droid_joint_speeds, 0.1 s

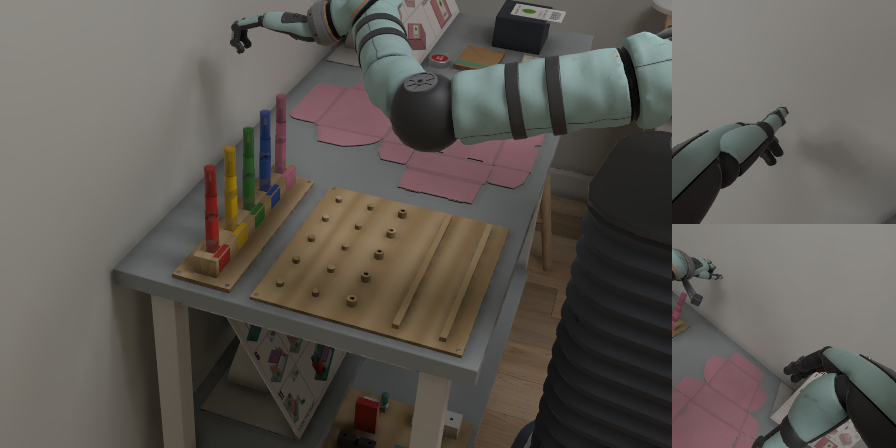R joints 116 76 -70 124 -123 106 -139, 419 -158 423, 0 0 -100, 100 0 0, 81, tips 13 -10 103, 18 89 104, 3 90 105. L joints 68 37 -55 83 35 -90 103, 685 166 213, 45 14 -88, -84 -26 -47, 0, tips 54 -81 67, 19 -69 89, 4 -73 95. Torso joints 273. Base. Camera -19 1213 765, 39 -73 -56, -87 -50 5

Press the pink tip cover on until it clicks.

[0.00, 0.00, 0.00, 0.00, 0.00, 0.00, 0.00, 0.00, 0.000, 0.000, 0.000, 0.000, 0.000, 0.000, 0.000, 0.000, 0.000, 0.00, 0.00, 0.00, 0.00, 0.00, 0.00, 0.00, 1.00, 0.000, 0.000, 0.000, 0.000, 0.000, 0.000, 0.000, 0.000, 0.000, 0.000, 0.000, 0.000, 0.00]
